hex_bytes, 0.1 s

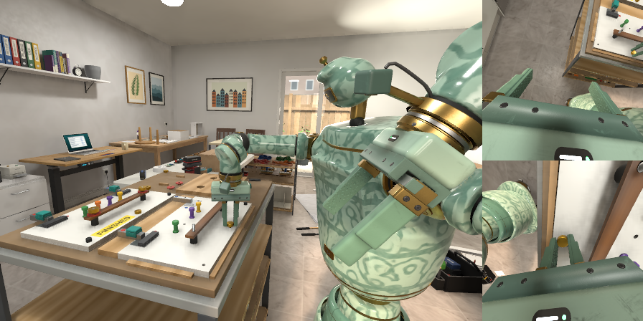R -26 320 661, 0 100 0, -99 0 -10, 20. L 118 122 256, -57 81 14, 26 1 97, 110. Base. Camera 376, 0 20 98, 100 -2 0

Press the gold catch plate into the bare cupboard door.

803803843800800800FFF800800800800800800000800800800
